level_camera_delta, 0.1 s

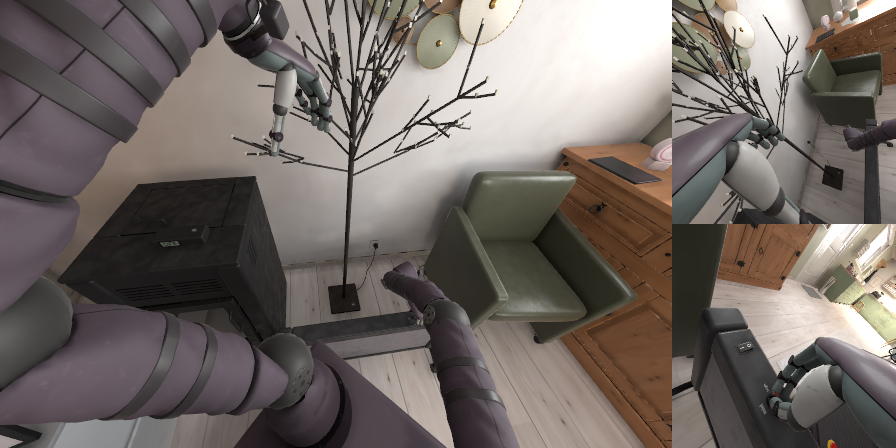R 357 992 413, 0 100 -1, 61 0 -79, 4, tips 15 32 139, 21 50 140, 4 51 140, -13 46 136, -27 49 121. L -64 179 407, 0 100 0, -61 0 -79, 114, tips 15 24 137, 21 -109 141, 4 -109 141, -13 -110 136, -28 -111 118. Camera 1479, 0 71 71, 100 0 0

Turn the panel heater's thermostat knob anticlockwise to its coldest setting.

R500501501501493500496t502518494i499490496m501493497r500499500l500499500 L500500500500500500500
